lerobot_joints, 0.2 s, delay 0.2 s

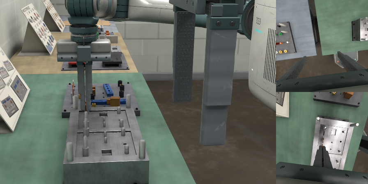R joints 93 22 -85 100 -87 95 -10, 580 -43 102, 0 0 -100, -100 1 0, 2. L joints 126 76 -95 107 -72 116 -145, 446 504 278, 0 0 -100, 0 -100 0, 128. Torso joints 662. Base. Camera 570 937 435, -12 -95 -29, -99 12 1
{"right_j1.pos": 92.6, "right_j2.pos": 21.6, "right_j3.pos": -84.9, "right_j4.pos": 100.3, "right_j5.pos": -86.7, "right_j6.pos": 95.4, "right_j7.pos": -10.4, "right_grip.pos": 2, "left_j1.pos": 125.9, "left_j2.pos": 76.3, "left_j3.pos": -94.8, "left_j4.pos": 107.5, "left_j5.pos": -71.8, "left_j6.pos": 115.8, "left_j7.pos": -145.0, "left_grip.pos": 100, "t1.pos": 661.8, "forward.pos": 0.0, "left.pos": 0.0, "turn_left.pos": 0.0}

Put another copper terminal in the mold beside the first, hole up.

{"right_j1.pos": 92.3, "right_j2.pos": 21.7, "right_j3.pos": -85.0, "right_j4.pos": 100.5, "right_j5.pos": -86.9, "right_j6.pos": 95.2, "right_j7.pos": -10.4, "right_grip.pos": 0, "left_j1.pos": 125.9, "left_j2.pos": 76.3, "left_j3.pos": -94.8, "left_j4.pos": 107.4, "left_j5.pos": -71.8, "left_j6.pos": 115.8, "left_j7.pos": -145.0, "left_grip.pos": 100, "t1.pos": 661.8, "forward.pos": 0.0, "left.pos": -0.2, "turn_left.pos": 0.0}
